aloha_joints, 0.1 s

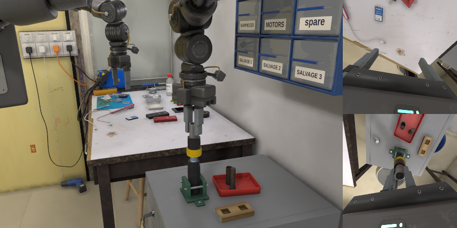R joints 101 24 -115 104 -68 5 160, 508 -184 199, 0 0 -100, 17 -99 0, 22. L joints 107 41 -119 97 -71 11 144, 541 344 238, 0 0 -100, 0 -100 0, 110. Torso joints 747. Base. Camera 72 -749 460, 52 80 -29, 83 -55 -3
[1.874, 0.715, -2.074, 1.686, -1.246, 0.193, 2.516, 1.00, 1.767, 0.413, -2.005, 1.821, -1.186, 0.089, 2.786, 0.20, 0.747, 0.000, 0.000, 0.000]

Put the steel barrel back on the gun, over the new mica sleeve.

[1.874, 0.715, -2.074, 1.687, -1.245, 0.192, 2.516, 1.00, 1.750, 0.406, -2.032, 1.811, -1.155, 0.070, 2.782, 0.13, 0.748, 0.000, 0.000, 0.000]
